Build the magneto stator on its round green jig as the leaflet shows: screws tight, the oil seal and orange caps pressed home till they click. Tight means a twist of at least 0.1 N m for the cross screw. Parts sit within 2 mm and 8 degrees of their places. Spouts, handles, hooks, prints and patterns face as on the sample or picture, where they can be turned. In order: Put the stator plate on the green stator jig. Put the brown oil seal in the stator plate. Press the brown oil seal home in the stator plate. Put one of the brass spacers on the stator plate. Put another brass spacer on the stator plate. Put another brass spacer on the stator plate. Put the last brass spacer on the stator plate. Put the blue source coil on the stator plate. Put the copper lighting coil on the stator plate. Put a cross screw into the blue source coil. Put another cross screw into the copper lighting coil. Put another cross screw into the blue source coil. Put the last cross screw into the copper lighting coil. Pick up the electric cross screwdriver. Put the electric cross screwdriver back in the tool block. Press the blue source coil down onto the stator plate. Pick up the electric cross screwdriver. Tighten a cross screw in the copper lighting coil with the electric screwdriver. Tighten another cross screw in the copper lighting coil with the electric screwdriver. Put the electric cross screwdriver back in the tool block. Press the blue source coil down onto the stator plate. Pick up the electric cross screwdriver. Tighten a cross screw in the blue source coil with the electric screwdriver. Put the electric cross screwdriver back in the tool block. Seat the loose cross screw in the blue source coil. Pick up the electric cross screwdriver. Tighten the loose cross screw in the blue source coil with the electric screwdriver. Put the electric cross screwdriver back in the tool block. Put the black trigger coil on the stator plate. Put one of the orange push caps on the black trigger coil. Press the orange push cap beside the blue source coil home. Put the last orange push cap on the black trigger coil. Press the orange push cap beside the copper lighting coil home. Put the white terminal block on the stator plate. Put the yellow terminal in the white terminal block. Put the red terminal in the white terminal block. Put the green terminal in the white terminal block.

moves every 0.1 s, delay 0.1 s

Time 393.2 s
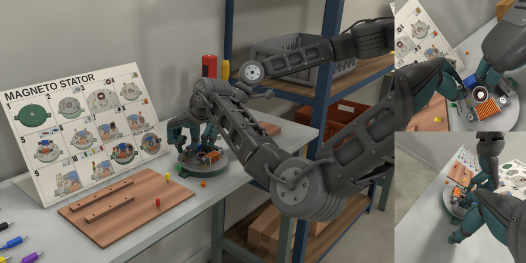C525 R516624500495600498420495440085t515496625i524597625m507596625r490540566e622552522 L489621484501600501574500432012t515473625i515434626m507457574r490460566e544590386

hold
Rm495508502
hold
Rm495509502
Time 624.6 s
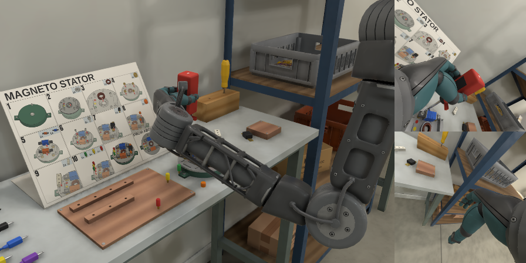C525 R624606507500600500474500597086t515496625i524597625m506598625r490540566e714538517 L489579483556510582582501443036t513480624i521430625m504429625r489428621e558603388

hold
hold
L500498500t505458483i499523492
L500497500t505461485i499522493m501513496
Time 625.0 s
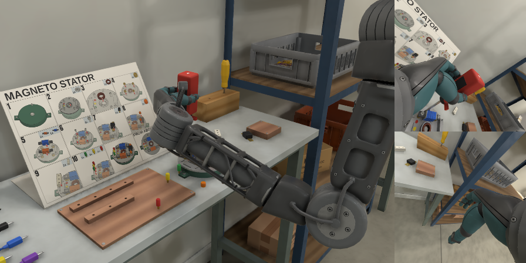C525 R624606507500600500474500597086t515496625i524597625m506598625r490540566e714538517 L489579483556510582582501443036t513480624i520430625m504429625r488428621e558603388

L499496500t505462487i500520494m501512497
L499495500t505464487r500505499
L500493500t504465488i500519494m501511496
L500493500i499519495
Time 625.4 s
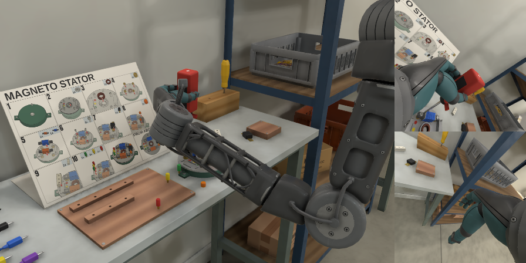C525 R624606507500600500474500597086t515496625i524597625m506598625r490540566e714538517 L490577483556510582582502443036t514480624i521429625m504429626r488428621e558603388

L499495500t504466489i499518495m500511497
L499497500m500510497
Lt503467490
L500499500
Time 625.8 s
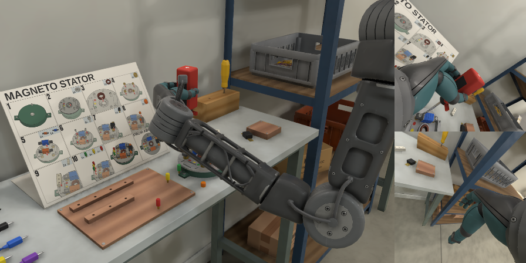C525 R624606507500600500474500597086t515496625i524597625m506598625r490540566e714538517 L489576483556510582582502443036t514480624i520429625m504429625r488428621e557603388

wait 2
L500488500
L500477501
L500470506
L501470513500501500500
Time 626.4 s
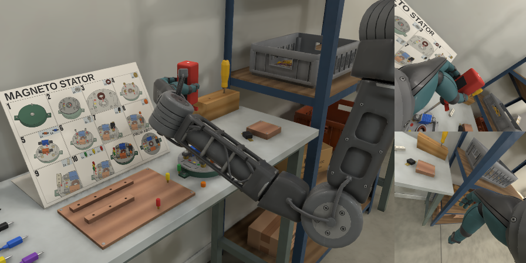C525 R624606507500600500474500597086t515496625i524597625m506598625r490540566e714538517 L490570484556510582582501443036t514480624i520429625m504429625r488428621e554601388

L504478526500502500500
L506489536500502500500
L508496542500502500500
L508499543500502500500
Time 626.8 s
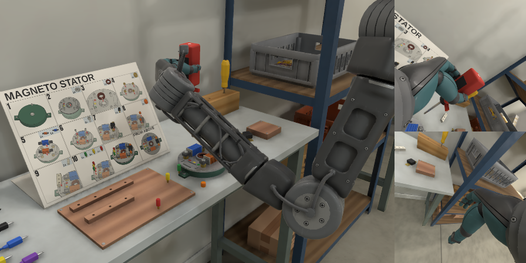C525 R624606507500600500474500597086t515496625i524597625m506598625r490540566e714538517 L492562495559510580581501441036t514480624i520429625m504429625r488428621e547600394

L508499543500502500500
L507500543500502500500
L507500543500503499500
L508500543
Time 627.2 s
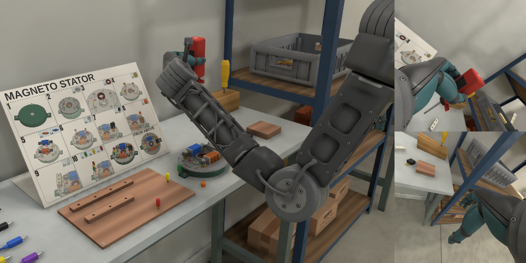C525 R624606507500600500474500597086t515496625i524597625m506598625r490540566e714538517 L495562514562510578579501438036t514480624i520429625m504429625r488428621e542599405

L508499543500502500500
L508499543500502500500
L507499543500502500500
L507499543500502500500
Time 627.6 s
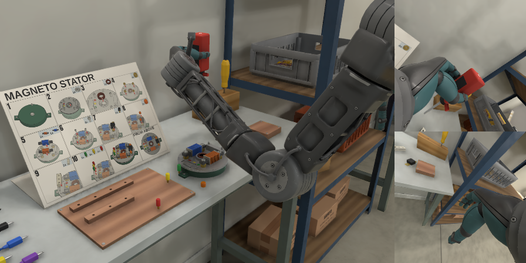C525 R624606507500600500474500597086t515496625i524597625m506598625r490540566e714538517 L499562532564509576576500435036t514480624i520429625m504429625r488428621e539596418

L508500543500502500500
L508500543500502500500
L508499543500502500500
L507499543500502500500
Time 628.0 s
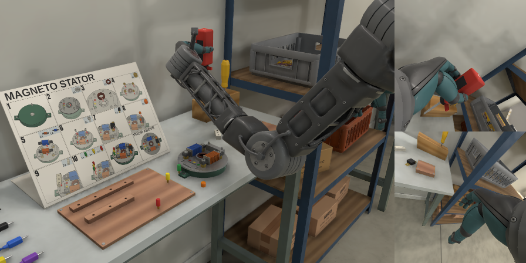C525 R624606507500600500474500597086t515496625i524597625m506598625r490540566e714538517 L502563551567509573574500432036t514480624i520429625m504429625r488428621e538591432

L507499543500502500500
L507500542500502500500
L507504540500502500500
L506509535500502500500
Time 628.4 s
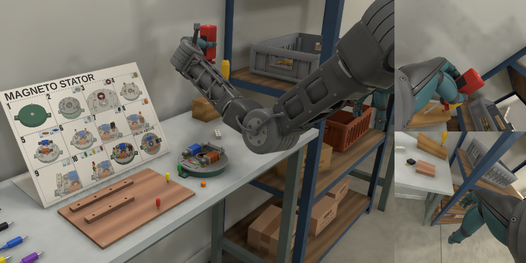C525 R624606507500600500474500597086t515496625i524597625m506598625r490540566e714538517 L505563569570508571571500430036t514480624i520429625m504429625r488428621e539583447

L504515523
L502518510
L500513502
L499505500
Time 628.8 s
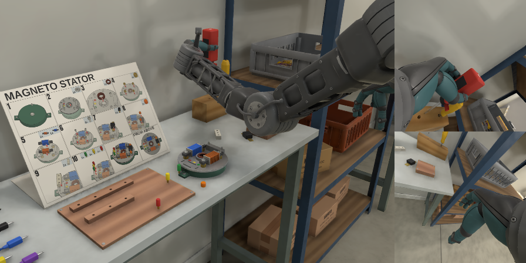C525 R624606507500600500474500597086t515496625i524597625m506598625r490540566e714538517 L507570577571508570570500429036t514480624i520429625m504429625r488428621e540581452

L499499501
hold
hold
hold
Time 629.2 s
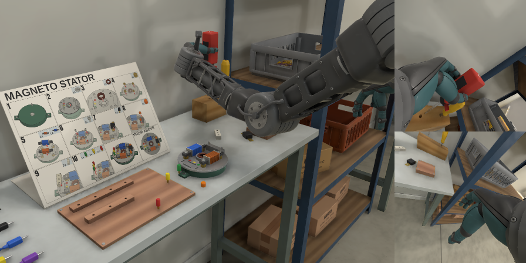C525 R624606507500600500474500597086t515496625i524597625m506598625r490540566e714538517 L507570577571508570570500429036t514480624i520429625m504429625r488428621e540581452

hold
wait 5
L500505500
L500510501499499500500
L500512501
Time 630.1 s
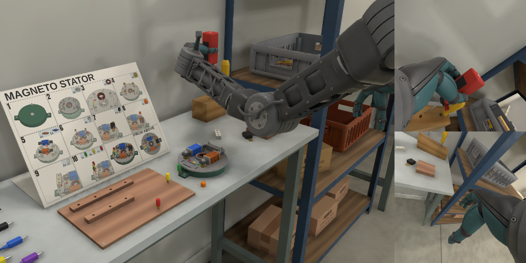C525 R624606507500600500474500597086t515496625i524597625m506598625r490540566e714538517 L507572577571509570571500429036t514480624i520429625m504429625r488428621e541581452

L500511501500500500500
L499512500
L500511500
L500508500
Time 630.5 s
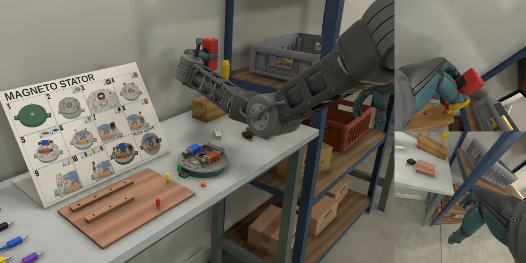C525 R624606507500600500474500597086t515496625i524597625m506598625r490540566e714538517 L507577577570509571571500429036t514480624i520429625m504429625r488428621e542582452

hold
hold
hold
hold
hold
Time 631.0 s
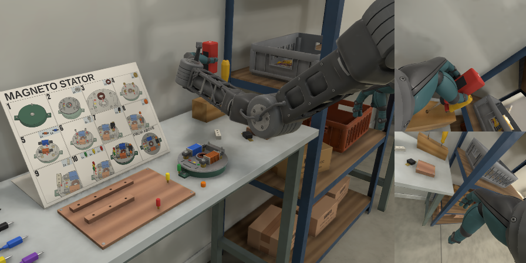C525 R624606507500600500474500597086t515496625i524597625m506598625r490540566e714538517 L507578577570509571571500429036t514480624i520429625m504429625r488428621e542582452

L499498501t504468490i501518495r500504499
hold
hold
hold
L500507500
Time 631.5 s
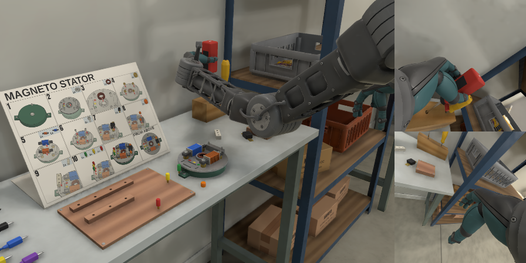C525 R624606507500600500474500597086t515496625i524597625m506598625r490540566e714538517 L507578578570509571571500429036t515480624i521429625m504429625r488428621e542581453

L500515500
L500520500
L500519500
L500516500
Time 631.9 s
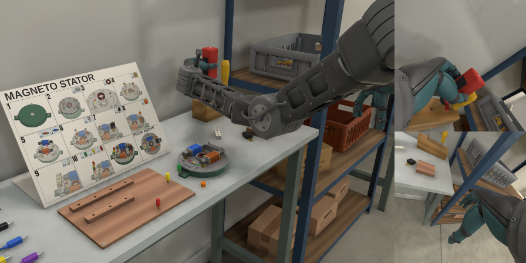C525 R624606507500600500474500597086t515496625i524597625m506598625r490540566e714538517 L507586577570509571571500430036t515480624i521429625m504429625r488428621e543582453

L500513501
L500509501
L500505500
L499502500
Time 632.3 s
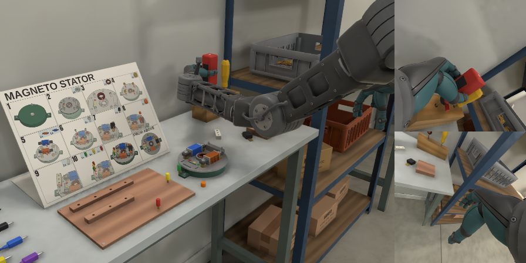C525 R624606507500600500474500597086t515496625i524597625m506598625r490540566e714538517 L507590578570509571571500430036t515480624i521429625m504429625r488428621e543581454

L499501500
hold
hold
Lt501483497i500509498m500505499r500502500
Lt499500500i500501500m500501500r500501500
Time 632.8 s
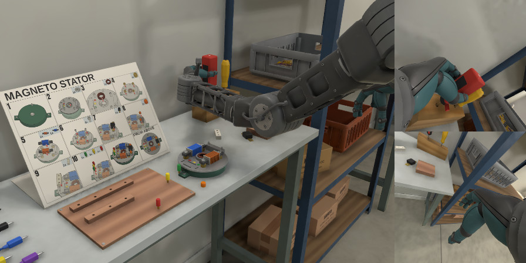C525 R624606507500600500474500597086t515496625i524597625m506598625r490540566e714538517 L507590577570509571571500430036t515480624i521429625m504429626r488428621e543581454

Lt500502500i500498500m500498500r500498500
Lt501503500i500495500m500496500r500495500
Lt501508500i500489500m500489500r500489500
Lt501510500i500489500m500489500r500490500
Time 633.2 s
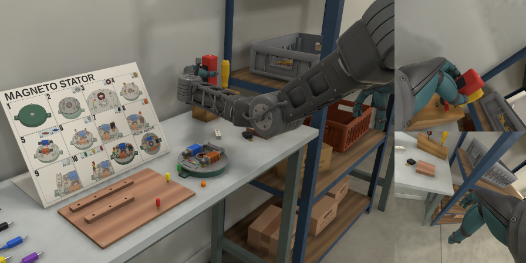C525 R624606507500600500474500597086t515496625i524597625m506598625r490540566e714538517 L507590578570509571571500430047t515485625i521424626m504423626r488423622e543581454

Lt500506500i500493500m500493500
Lt500501500
hold
hold
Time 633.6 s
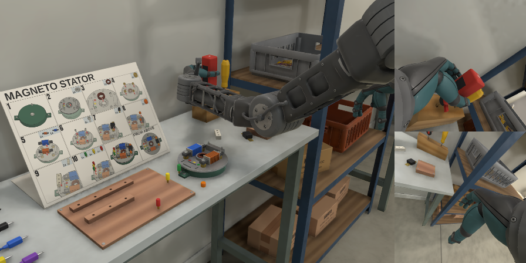C525 R624606507500600500474500597086t515496625i524597625m506598625r490540566e714538517 L507590578570509571571500430059t515491625i521417626m504417626r488416622e543581454

hold
hold
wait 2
L497500497
L490500490
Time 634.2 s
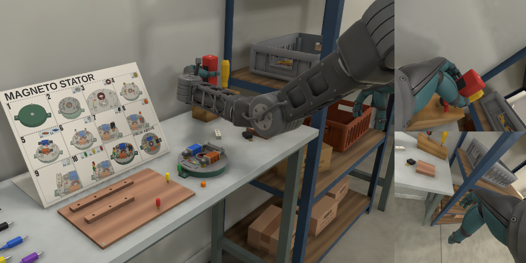C525 R624606507500600500474500597086t515496625i524597625m506598625r490540566e714538517 L507590577570509571571500430059t515490625i521417626m504417626r488416622e543581454

L484501484
L481501481
L481500482
L483500484
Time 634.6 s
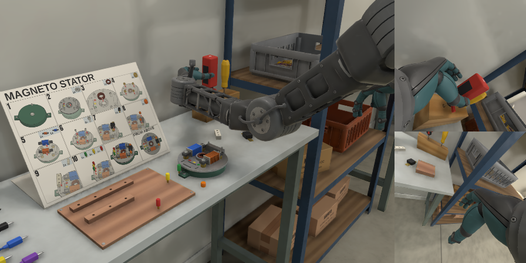C525 R624606507500600500474500597086t515496625i524597625m506598625r490540566e714538517 L500590571570509571571500430059t515490625i521417626m504417626r488416622e540583450

L488500489
L495500495
hold
hold
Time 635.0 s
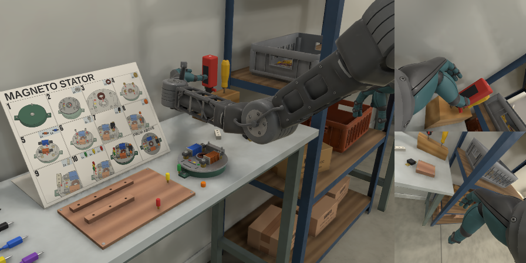C525 R624606507500600500474500597086t515496625i524597625m506598625r490540566e714538517 L496590567570509571571500430059t515490625i521417626m504417626r488416622e539583448

hold
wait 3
Li500499500m500501499
Lt500505501i498493501m500511496r500506499
Lt500513500i496485500m501530480r501527488
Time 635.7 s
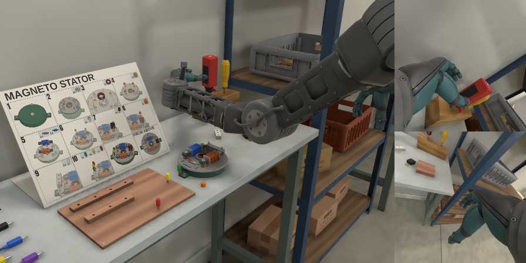C525 R624606507500600500474500597086t515496625i524597625m506598625r490540566e714538517 L496590567570509571571500430059t515492625i521414626m504420624r488418621e539583448

Lt500518499i495482499m502535462r502539469
Lt500516497i496486497m502526459r502534455
Lt500510498r502516459
Li499497499
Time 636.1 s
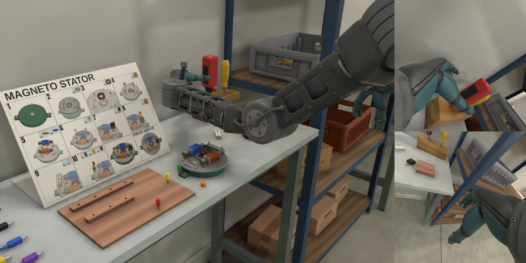C525 R624606507500600500474500597086t515496625i524597625m506598625r490540566e714538517 L496590567570509571571500430070t515511623i516396624m506456581r490460576e539583448

Lm500500494
Lr500500497
hold
hold
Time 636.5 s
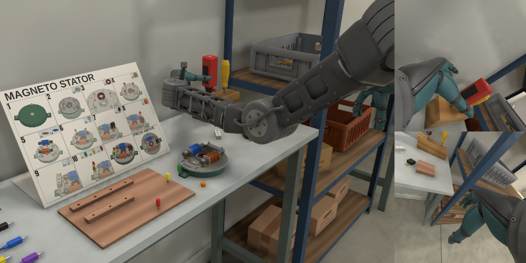C525 R624606507500600500474500597086t515496625i524597625m506598625r490540566e714538517 L496590567570509571571500430072t515512623i515394624m506456575r490460566e539583448

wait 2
L503489497498501502500t500495502i500510502
L507480494496502505500t500488502i500518502
L511482490493503510500t500489501
L515489488490505513500t500488500i500511500
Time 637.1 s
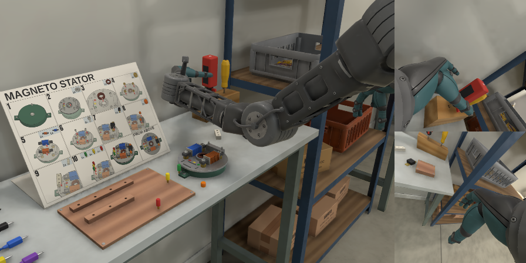C525 R624606507500600500474500597086t515496625i524597625m506598625r490540566e714538517 L498585565571515569570501428057t515504625i515408626m506456575r490460566e537585444

L518494487489505513500t500490500i500510500
L518496486489505513500t500489500i500511500
L518498486489506514500t500489500i500511500
L517498486488506514500t500490500i500505500
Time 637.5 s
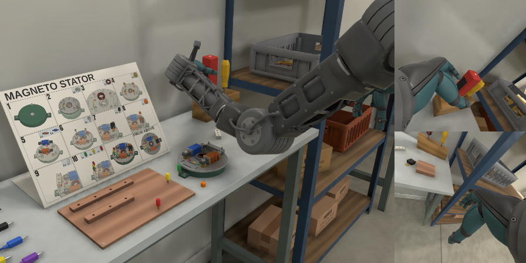C525 R624606507500600500474500597086t515496625i524597625m506598625r490540566e714538517 L505584559570540559564502423037t515491625i515421626m506456575r490460566e533586436

L518498487488505514500t500490500i500505500
L518498487489505514500t500498500i500506499m500500499
L518498487489506514500t501484497i502521495m500500497r500499498
L518497487489506514500t500496499i500505499m501500500r500499500
